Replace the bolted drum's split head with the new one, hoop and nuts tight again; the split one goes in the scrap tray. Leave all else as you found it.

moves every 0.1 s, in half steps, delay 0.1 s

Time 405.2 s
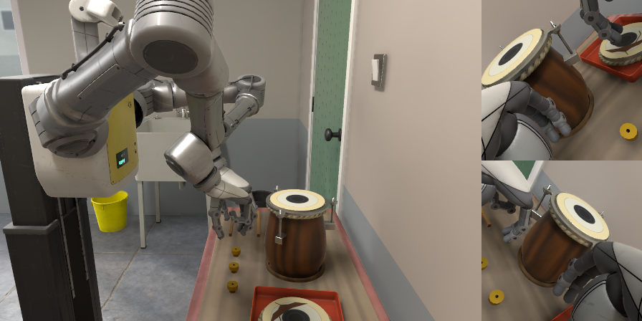C516 R492604448499600500590501543039t514523634i525579636m507579635r489543571e478493374 L494615490500600500406500535040t514477634i526421635m507421635r489456571e506531571

R496598498 L498566500
R498590500e523606489 L498544502
R498568502e508588483 L498522502
R498546500e500562486
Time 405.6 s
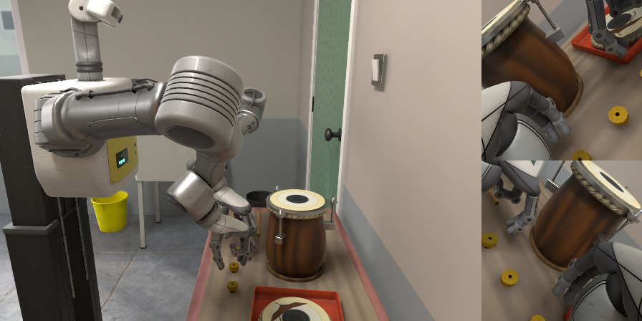C516 R492623448499600500590501543040t514523634i525579636m507579635r489543571e483516371 L494626490500600500406500535040t514477634i526421635m507421635r489456571e506539570

R498522500e499530492
R498506500e500510500
Re500500500
hold
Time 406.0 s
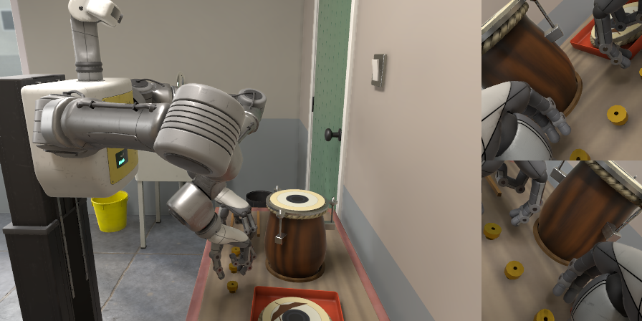C516 R492626447500600500590500543040t514523634i525579636m507579635r489543571e483520370 L494626490500600500406500535040t514477634i526421635m507421635r489456571e506539570

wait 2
R500498502
R500498504 L498500502
hold
L498498502
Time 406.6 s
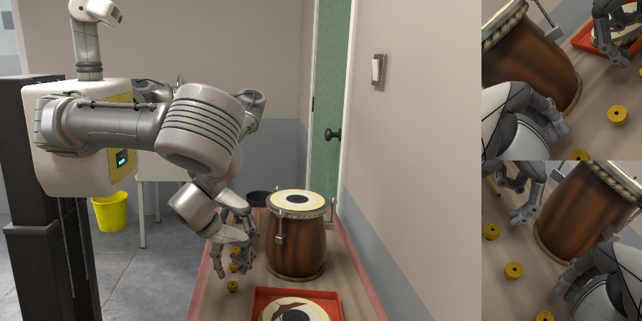C516 R492626448500600500590500543040t514523634i525579636m507579635r489543571e483520370 L494626490500600500406500535040t514477634i526421635m507421635r489456571e506539570

hold
hold
R496514498t500501500 L498514500t500498500i500501500
R496530498t500505499i500497499m500498499 L498530500500502500500t501493499i499503499m500502499r500500499
R498532498t500502500i500498500m500499500 L498532500t500498500i500501500m500501500r500500501
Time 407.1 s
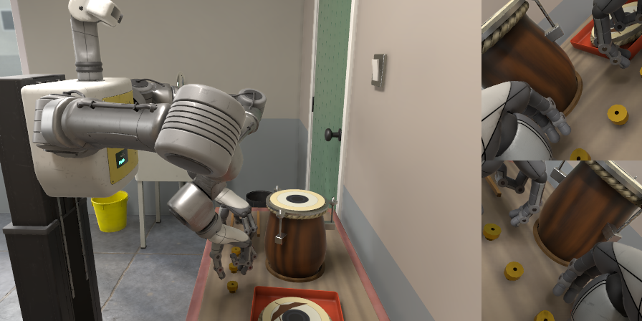C516 R492628448500600500590500543039t514524634i525578635m507579635r489543571e484523370 L494628490500600500406500535038t514476634i526422635m507421635r489456571e505542570

R498528498t501504500i500495500m500496500 L498526500t501496500i500504500m500504500
R498526500m500493500 L498524500i500507501m500507501r500500501
R498522502t501504500i500495500m500496500 L498522500t501496500i500504500m500505500
R498512502500496498500t501504500i500495500m500496500 L498512500500502500500t501497500i500505500m500505500
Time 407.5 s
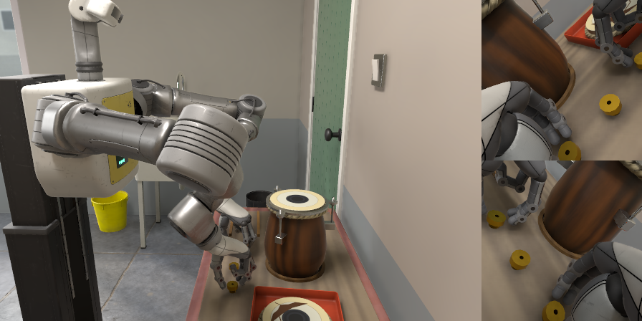C516 R492635447500600500590500543029t515528634i525573635m507573635r489543571e484529370 L494634490500600500407500536028t515471634i526428636m506427636r489456572e505546569

R498502500500494498500i500495500m500496500e497504494 L498502500500506500500t501497500i500504500m500504500
R498498500500494500500t501503500i500497500e492504485 L498498502500506498500t500498499i500503499m500502499r500500499
R498496500500494500500t500504499m500500499e490504485 L498496502500506498500t500492498i499504499m500503498r500500497
R498486500t501510498i499497499m500498499r500500497e488498487 L498488500t501487496i499505498m500505497
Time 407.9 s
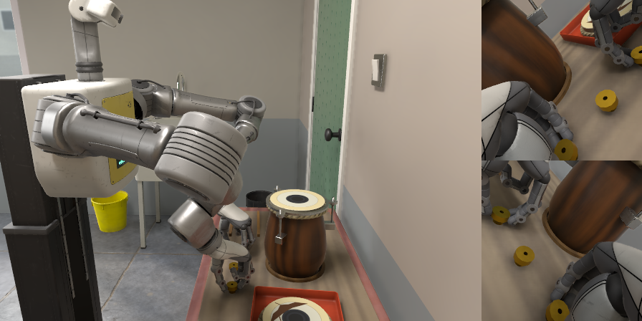C516 R492636447500600500589500546024t515530634i526569636m507570635r489543571e482530368 L494636490500600500408500539023t515470634i526431635m506430635r489456571e505546570

R498472500t501514496i499494498m500496498e486490484 L498474500t501487496m500505498r500500497
R498448502t501512497r500500497 L498448502t501488497i499507498m500506498r500500497
R496426502t501512497i499491498m500493498r500500497e484448486 L498426502500498500500t500489497r500500497
R498408502500502500500t501512497r500500497e483426490 L498410502t500489497r500500497
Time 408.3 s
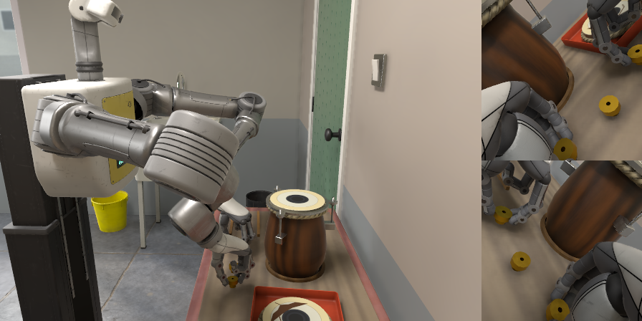C516 R492628447500600500588500547021t516533634i526570635m507570635r489543568e479524365 L494628490501600500408500540021t516467633i525431635m507430634r489456567e506538571

R498396500t501512497r500500497 L498398500500498500500t500488497r500499497
R498392502t501513496r500501497 L498392500500498500500t500488497r500499497
R496392502500502500500t501513496m500495498r500501497 L498392500500496500500t500488497r500499497
R498392502t501513497i499493498r500501497 L498392500t500488497r500499497
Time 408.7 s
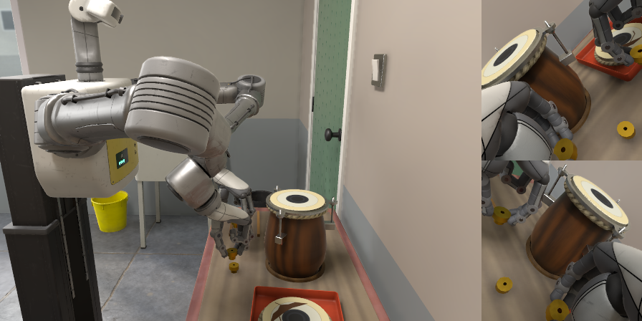C516 R492606447500600500589500546021t516532634i526569636m507569635r489544564e473504363 L494606490501600500407501538021t516468634i525431635m507431634r489455563e505520572

R500390502t501512497r500501498e449406496 L500394502500498502500t500488497
R509392507500502502500t501512497e450412500 L511404505500498502500t500488497r500499499
R524400513t501512497r500502499e458430503 L525418507500498500500t500488497m500505499r500499499
R551424524t501512497m500496499e486454518 L538440512t500488497
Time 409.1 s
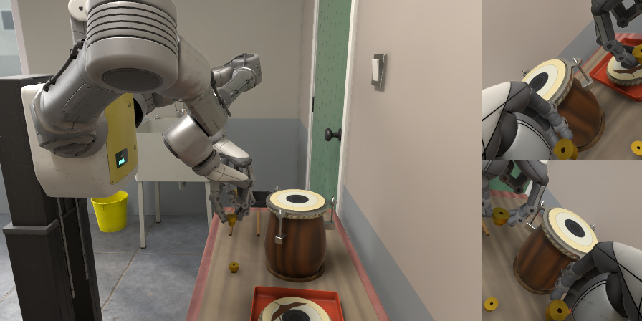C516 R493583448500600500589500545021t516532634i526569636m507569635r489545561e462486362 L495584491500600500407500536021t516468634i525431635m507431634r489454561e500504578

R576450533t500511497i499494498e518474532 L546462515t500488496
R593478539t500511497e543492543 L550480518t500488497
R597496541t500511497e554504548 L552492518t500488497
R595502541t500511497 L552498518500498500500t500488497m500506498
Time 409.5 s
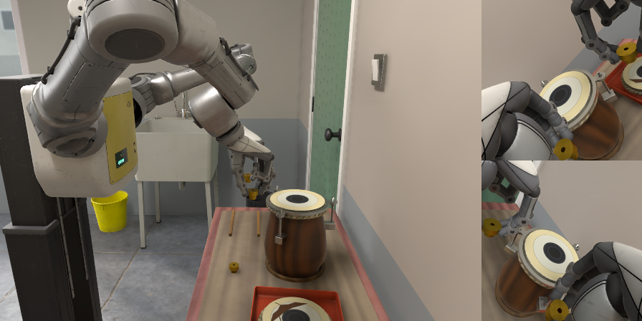C516 R510574455499600500589501545021t516532634i526569636m507570635r489547560e469483370 L506577494500600500407500536021t516468634i525431635m507430635r489454560e496501586

R595502541t500511497 L552498516t500488497
R595502541t500511497 L552500516t500488497
R597504541502498498500t501511497 L550502516t500488497
R597504541t501511497e551528554 L546500515t500488497
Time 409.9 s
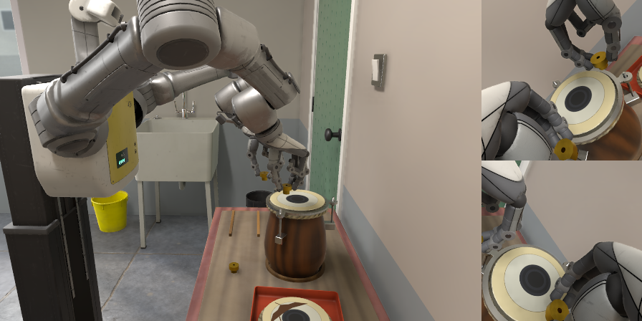C516 R532574464499600500589501545021t516532634i526569635m507570635r489547560e480487381 L518578497500600501406499535021t516468634i525431635m507431635r489454560e494503591

R595506539t501511497 L538498512498494498500t500488497
R593504537500500496500t501512497i499493498 L519498508500458498500t500488497
R585504534t501512497m500495498 L502498502500422500500t500488497e534492426
R561510523t501512497 L497498494500404500500t500488497
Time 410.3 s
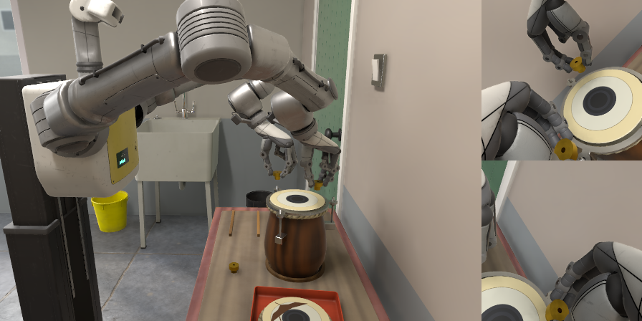C516 R553575473499600499589501546021t516532634i526569635m507570635r489547560e490494393 L525578500499600500401499515021t516468634i525431635m507431635r489454560e497502585

R536516512t501511497 L497496494502400498500t500488497
R515512504t501511497 L495496495504400498500t500488497
R502504502t501511497 L496496496504406500500t500488497e523490405
Rt501511497 L494498499502440500500t500488497e509480437
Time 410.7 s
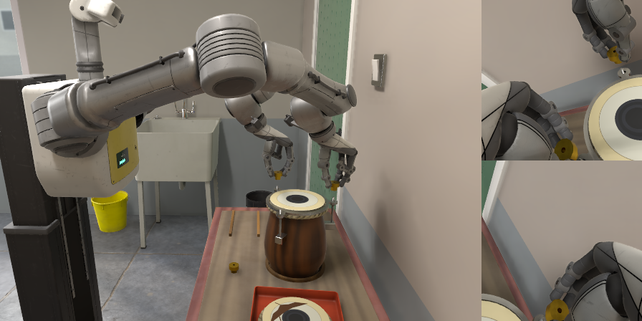C516 R560578475500600500589500546021t516532634i526569635m507570635r489547560e492497396 L525578499500600499416499445021t516468634i525431635m507431635r489454560e504502565

Rt501511497 Lt500488497i499506499
Rt501511497 Lt500488497
Rt501511497 Lt500488496
Rt501512497 Lt500489497m500505498
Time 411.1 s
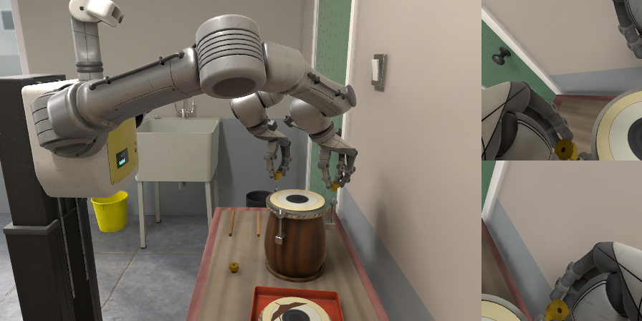C516 R560578476500600500589500546021t516532634i526569635m507570635r489547560e492497396 L524578499500600500427500431021t516468634i525431636m507430635r489454560e504500562

Rt501512497 Lt499490497i499505498
R496500498t501512497 Lt499491497
Rt501511497 Lt499490497
Lt500488497
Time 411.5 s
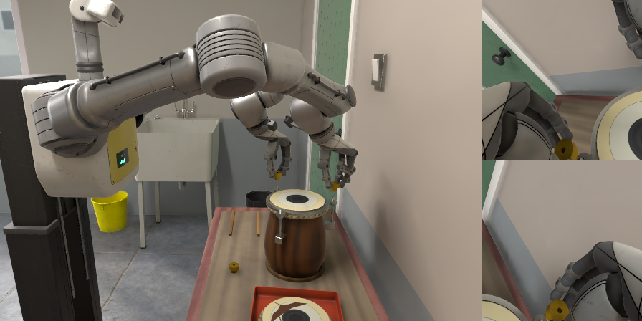C516 R560578475500600500589500546021t516532634i526569635m507570635r489547560e492497396 L524578499500600500427500432021t516468634i525431635m507431635r489454560e504500562

Lt500488497i500506499
Lt500488497
Lt500488497
R498502500 L498502500t500488497m499506498
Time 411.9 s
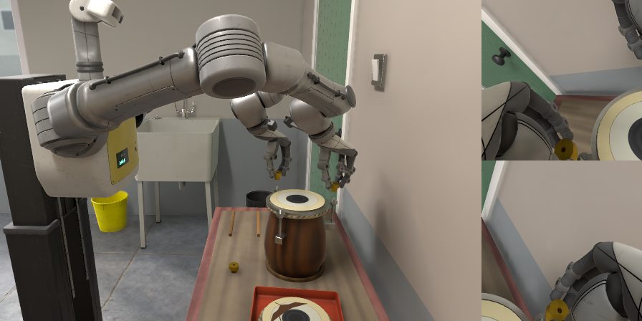C516 R560578475500600500589500546021t516532634i526569635m507570635r489547560e492497396 L524578499500600500427500432021t516468634i526431636m507430635r489454560e504500562

R498508502 L500510500t500488497
R498514504 L500516500t500488497
R498514502 L498516500t500489497m500505498
R496512500 L498514500t499489497
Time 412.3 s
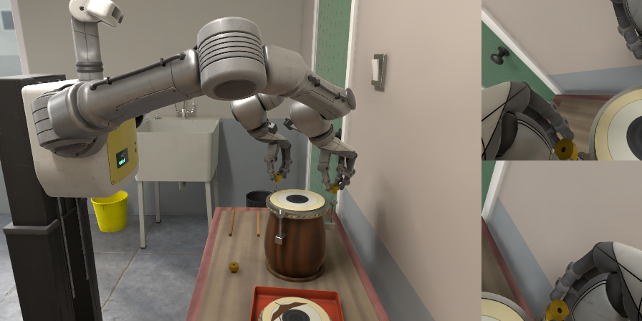C516 R560581476500600500589500546021t516532634i526569635m507570635r489547560e493499396 L525581499500600500427500432021t516467634i526431636m506431635r489454560e504502562

R496510500 L496510498t499490497i498505498
R496508500 L496508498t499490497
R498506500 L498506500t499490497i499505498
R498504500 L498504502t500488496i499506498
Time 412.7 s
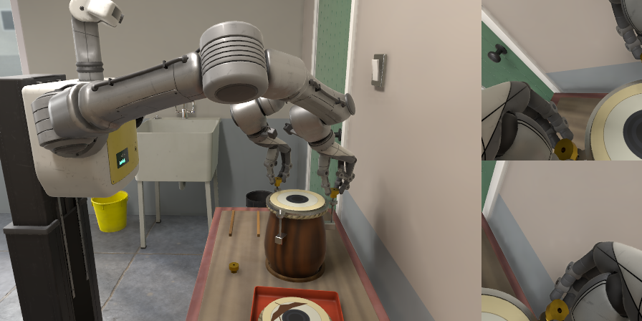C516 R560583476500600500589500546021t516532634i526569635m507570635r489547560e494500397 L525583499500600500427500432021t516468634i525431635m506431635r489454560e505504561

Lt500488496
Lt500487497i499507499m500506498
Lt500487497i499507498
Lt500487497
